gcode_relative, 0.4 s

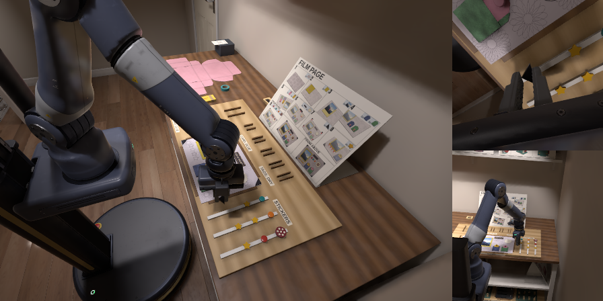R 410 -250 75, 0 0 -100, 96 -28 0, 16. Base. Camera 307 -550 594, 25 65 -72, 94 -35 1

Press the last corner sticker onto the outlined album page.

G91 G1 X-27.3 Y23.2 Z-0.7 A-0.1 B-0.1 C35.7 S11.9
